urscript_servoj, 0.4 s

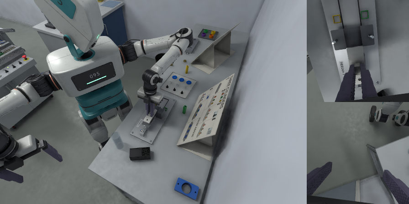R joints 106 62 -77 100 -77 115 -137, 419 -336 267, 0 0 -100, 0 100 0, 128. L joints 117 57 -116 136 -84 71 -165, 332 188 103, 7 -11 -99, 86 50 0, 13. Torso joints 381. Base. Camera 815 -58 872, -55 31 -77, 53 85 -4
servoj([1.8492, 1.0736, -1.3408, 1.7489, -1.3373, 2.0083, -2.3984]) # right
rq_move(0) # right
servoj([2.0373, 1.0035, -2.0220, 2.3690, -1.4691, 1.2410, -2.8805]) # left
rq_move(229) # left
set_torso([0.381])
set_base([0.000, 0.000, 0.0000])

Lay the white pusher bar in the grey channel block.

servoj([2.0263, 0.9984, -2.0265, 2.3665, -1.4804, 1.2328, -2.8771]) # left
rq_move(255) # left
set_base([0.000, 0.000, -0.0002])
